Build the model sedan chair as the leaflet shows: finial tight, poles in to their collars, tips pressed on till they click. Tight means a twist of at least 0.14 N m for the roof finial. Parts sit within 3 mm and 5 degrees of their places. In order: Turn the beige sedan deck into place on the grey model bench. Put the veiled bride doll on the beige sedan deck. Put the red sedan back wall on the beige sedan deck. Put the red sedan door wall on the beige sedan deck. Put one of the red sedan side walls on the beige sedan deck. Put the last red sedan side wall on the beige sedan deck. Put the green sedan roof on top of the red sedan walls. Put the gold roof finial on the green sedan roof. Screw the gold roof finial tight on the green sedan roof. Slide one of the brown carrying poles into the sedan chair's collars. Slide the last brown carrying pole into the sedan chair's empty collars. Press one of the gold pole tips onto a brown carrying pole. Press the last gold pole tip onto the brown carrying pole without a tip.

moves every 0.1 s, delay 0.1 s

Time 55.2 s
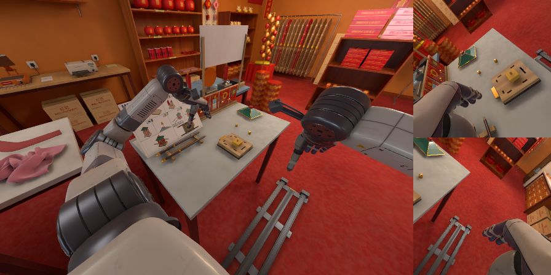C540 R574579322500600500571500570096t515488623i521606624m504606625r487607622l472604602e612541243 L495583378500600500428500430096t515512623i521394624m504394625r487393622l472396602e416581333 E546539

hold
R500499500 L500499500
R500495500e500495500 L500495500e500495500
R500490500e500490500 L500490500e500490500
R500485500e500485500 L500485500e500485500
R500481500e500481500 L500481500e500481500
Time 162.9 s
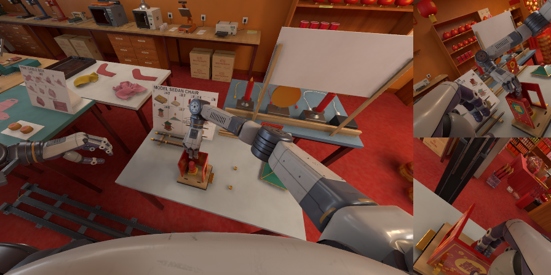C551 R491644339498600497472496404023t514527625i524566626m506566625r490540566l479539559e553587312 L416602309547587511437542435023t515472624i524434625m506434626r490460566l479461560e378596213 E500551

R501462501
R501459501e510478509
R500458501e509472511
R500456500e509466512
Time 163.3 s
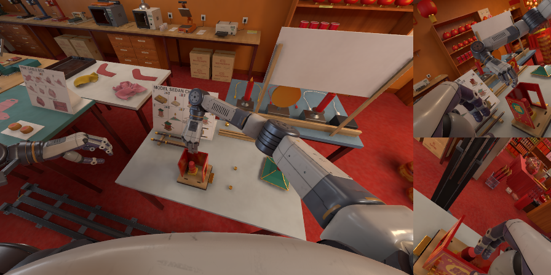C551 R491630340498600497472497404023t514528625i524566626m506566625r490540566l479539559e556582314 L416602309547587511437542435023t515472624i524434625m506434626r490460566l479461560e378596213 E500551

R500453500e507467510
R500451500e506466508
R500458500e504471506
R500470500e502479504
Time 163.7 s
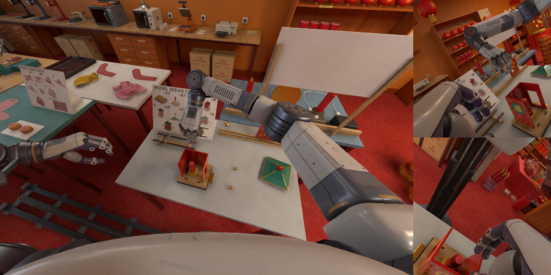C551 R491612340498600497472497404023t514528625i524566626m506566625r490540566l479539559e559570318 L416602309547587511437542435023t515472624i524434625m506434626r490460566l479461560e378596213 E500551

R500483500
hold
hold
hold
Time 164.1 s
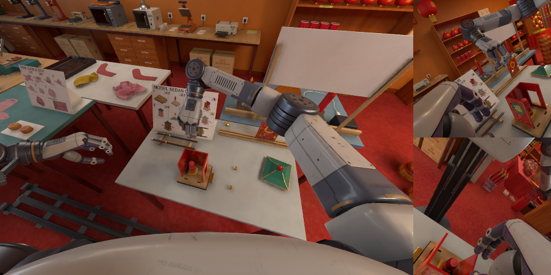C551 R491605340498600497472497404023t514528625i524566626m506566625r490540566l479539559e560563319 L416602309547587511437542435023t515472624i524434625m506434626r490460566l479461560e378596213 E500551

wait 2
R500501498499501501500
R499503497498502503500
R499504495496504505500e506515498
R499505494494505506500e509520495
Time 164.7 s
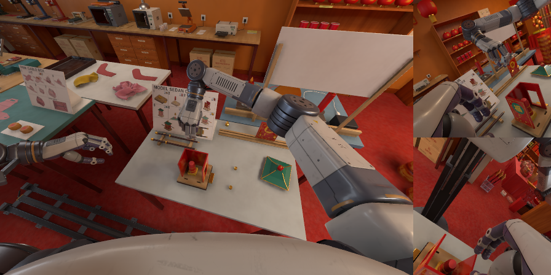C551 R491606339495600495470494405023t514528625i524566626m506566625r490540566l479539559e561565319 L416602309547587511437542435023t515472624i524434625m506434626r490460566l479461560e378596213 E500551

R500505492493507508500e512526494
R501505492492509509500e515528492
R503506492491510510500e517531490
R506506492489512511500e520534487
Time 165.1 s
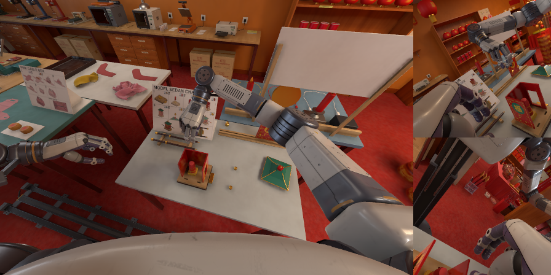C551 R490608335484598487462481409023t514528625i524566626m506566625r490540566l479539559e565574317 L416602309547587511437542435023t515472624i524434625m506434626r490460566l479461560e378596213 E500551

R508506493488514512500e522538483
R512505495487516512500e523540479
R518505497487518512500e525542474
R524505498486519511500e527542469
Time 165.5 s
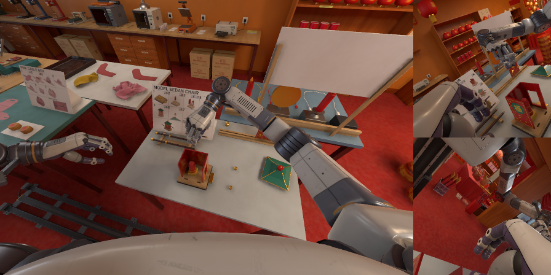C551 R493610333466591476450461423023t514528625i524566626m506566625r490540566l479539559e573588311 L416602309547587511437542435023t515472624i524434625m506434626r490460566l479461560e378596213 E500551

R530506499486521511500e528542464
R536507500486523510500e529540460
R543509501486524508500e531537455
R549510500485525507500e531534451
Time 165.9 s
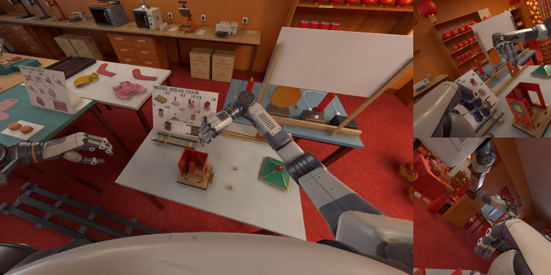C551 R504612332446580473438441448023t514528625i524566626m506566625r490540566l479539559e584604298 L416602309547587511437542435023t515472624i524434625m506434626r490460566l479461560e378596213 E500551

R555511499486526506500e531530447
R560510496486526504500e531524444
R564510493487526502500e531518442
R565509490488525500500e531512442
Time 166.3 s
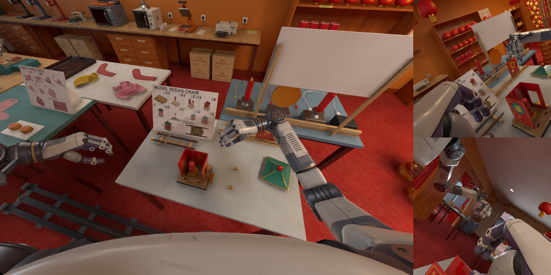C551 R526615332433571480431430484023t514528625i524566626m506566625r490540566l479539559e597616277 L416602309547587511437542435023t515472624i524434625m506434626r490460566l479461560e378596213 E500551

R566507487489525498500e530506442
R566503485489524497500e529501443
R563500482490522496500e527495445
R559497480491520495500e525490449
